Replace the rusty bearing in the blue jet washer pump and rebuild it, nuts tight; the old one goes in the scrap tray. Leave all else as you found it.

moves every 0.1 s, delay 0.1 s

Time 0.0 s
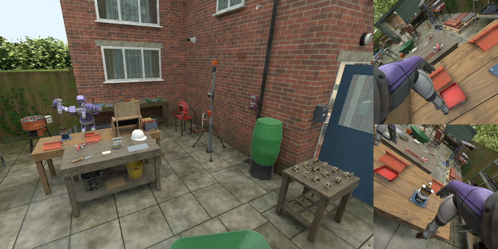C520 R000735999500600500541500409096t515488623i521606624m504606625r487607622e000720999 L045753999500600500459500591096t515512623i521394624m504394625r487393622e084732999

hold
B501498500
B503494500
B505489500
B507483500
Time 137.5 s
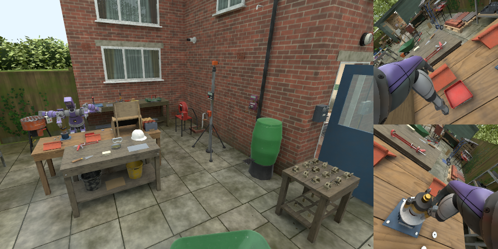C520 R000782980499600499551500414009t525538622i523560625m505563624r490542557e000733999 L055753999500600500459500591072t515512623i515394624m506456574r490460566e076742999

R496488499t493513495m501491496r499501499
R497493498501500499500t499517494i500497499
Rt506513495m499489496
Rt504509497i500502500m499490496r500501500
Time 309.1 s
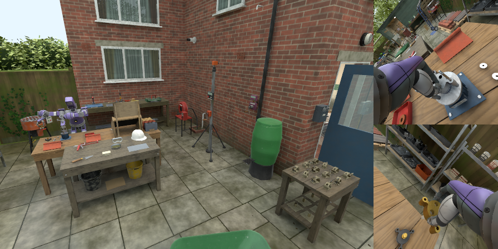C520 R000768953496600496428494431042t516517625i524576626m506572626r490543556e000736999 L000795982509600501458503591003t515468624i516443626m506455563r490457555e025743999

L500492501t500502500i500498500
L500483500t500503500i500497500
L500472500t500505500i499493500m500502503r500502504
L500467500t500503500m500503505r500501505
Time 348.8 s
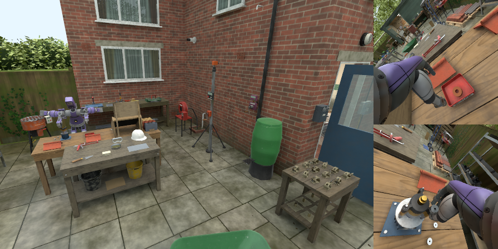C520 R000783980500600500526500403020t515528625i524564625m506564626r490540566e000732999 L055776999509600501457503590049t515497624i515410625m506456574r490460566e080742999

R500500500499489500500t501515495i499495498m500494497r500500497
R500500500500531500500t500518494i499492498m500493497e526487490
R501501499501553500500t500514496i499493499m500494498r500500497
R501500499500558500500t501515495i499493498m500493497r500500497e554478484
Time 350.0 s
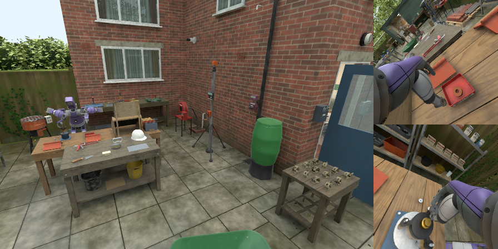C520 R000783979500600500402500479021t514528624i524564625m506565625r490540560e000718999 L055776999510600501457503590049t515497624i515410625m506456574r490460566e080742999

R499500500500447500500t500498500i500502500m500502500
R500500500500444500500t500497500i500503500m500503500
R500500500500444500500
R500500501500444500500r500500502e448520501
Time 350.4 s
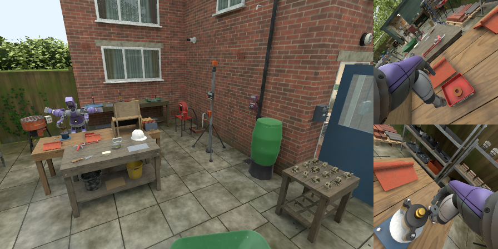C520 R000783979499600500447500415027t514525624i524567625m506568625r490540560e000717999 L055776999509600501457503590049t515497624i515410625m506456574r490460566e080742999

R500500501500444499500i500501500m500501500r500500504e443535501
R499500500500445499500t501504500i499499500m500498500r500500505e443539506
R499500499500445500500t501506500i499497500m500496500
R499500499500447500500
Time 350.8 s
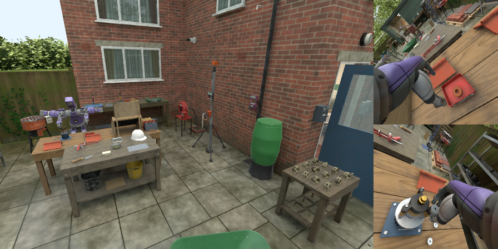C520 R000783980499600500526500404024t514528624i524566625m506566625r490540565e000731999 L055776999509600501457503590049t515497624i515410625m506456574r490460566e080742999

R500500499500466499500t501500500i500497500m500496500
R500500499i500497500m500501500
Rt500505499i500499500m500499500
R500500500500500500500t500513497i500498499m500496498r500500498
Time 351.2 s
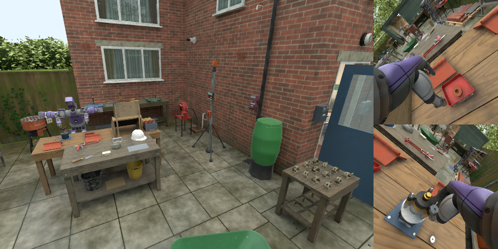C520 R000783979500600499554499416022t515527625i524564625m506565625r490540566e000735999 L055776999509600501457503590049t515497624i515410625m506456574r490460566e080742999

Rt501518495i499495498m500493497r500500497
Rt501518495i499494498m500493497
R500500499500504500500i499493498r500500497
R500500499501524500500r500500497e517488493
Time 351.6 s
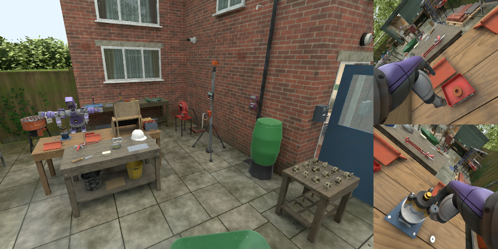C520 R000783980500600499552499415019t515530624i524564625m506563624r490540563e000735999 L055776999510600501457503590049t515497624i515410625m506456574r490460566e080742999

R501500499501545500500
R501500499500554500500r500500497e548478483
R500500499499556500500
R500500499500556501500t503517495r500501497e554485487
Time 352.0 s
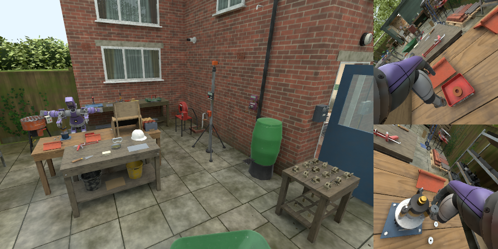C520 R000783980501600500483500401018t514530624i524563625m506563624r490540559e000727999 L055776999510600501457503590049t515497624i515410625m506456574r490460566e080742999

R500500499500558501500e554489490
R500501500500557501500e550485497
R500501500500556501500t502513496i499496499m500495498r500501499e545479504
R500500500500557501500t501504499i500498500m500498500r500500501e540480507
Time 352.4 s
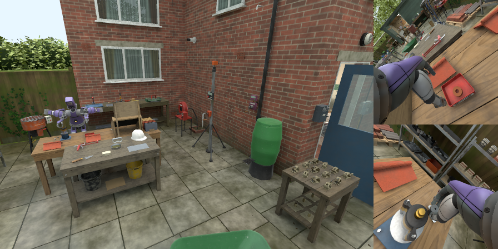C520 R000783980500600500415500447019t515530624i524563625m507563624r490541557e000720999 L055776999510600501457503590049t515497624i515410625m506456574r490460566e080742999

R500500500500548501500t500499500i500501500m500501500e529489505
R500500499500510500500t500499500i500501500m500501500r500499501
R499500499500468500500t500498500i500502500m500502500e485492504
R499500500500448500500t500498500i500502500m500502500
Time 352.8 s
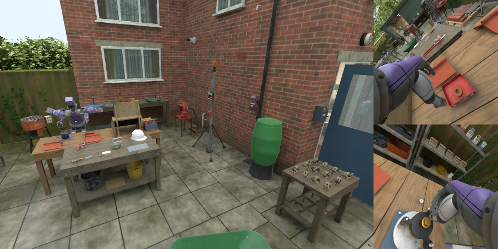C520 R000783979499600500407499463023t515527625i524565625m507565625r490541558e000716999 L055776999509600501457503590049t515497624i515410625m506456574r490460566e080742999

R500500501500444500500t500497500i500502500m500503500
R500500501500444499500t499498500m500501500e454510501
R500500501500444499500t500504500i500499501m500498501r500500508e447525499
R500500500500444500500t500506500i500497501m500496501e444536500
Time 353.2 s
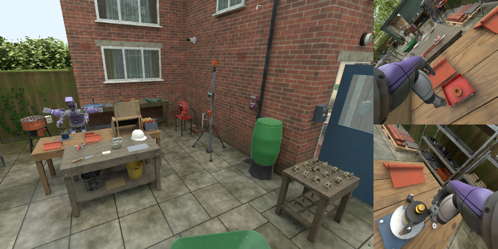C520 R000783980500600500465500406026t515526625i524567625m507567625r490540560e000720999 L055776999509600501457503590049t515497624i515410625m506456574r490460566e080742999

R500500500500443500500t500506500i500496500m500495500
R499500500500444500500t500502499i500499499m500499499r500500502
R499500499500453500500t500508498i499497499m500496498r500500499
R499500499500490499500t500514496i499494498m499493497r500500497
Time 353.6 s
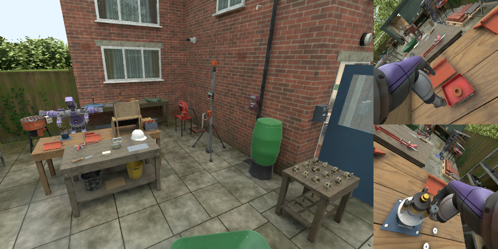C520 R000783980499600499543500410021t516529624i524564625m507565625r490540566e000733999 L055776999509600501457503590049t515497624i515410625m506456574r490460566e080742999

R500500499501532499500t500517495i499492498m499492497e524486491
R501500499501553500500t499514496i499493498m499494498r500500497
R500500499500556501500t500512497r500500497
R500500499500557500500t501514496m500493498e556481489
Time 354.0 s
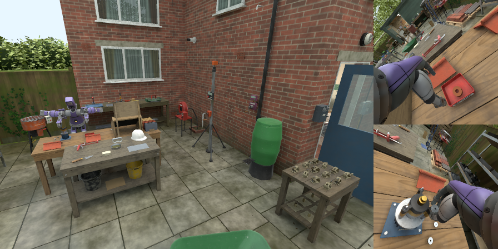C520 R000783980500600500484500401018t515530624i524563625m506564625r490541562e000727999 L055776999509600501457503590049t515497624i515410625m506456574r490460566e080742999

R500500499500558500500t502516495i498493498m500492497r500500497
R499500500500556501500t502517494e548487497
R499500500500557501500t502513496i499495499m500494498e545486501
R499500500500556501500t500504499i500498499m500498499r500500501e539485505
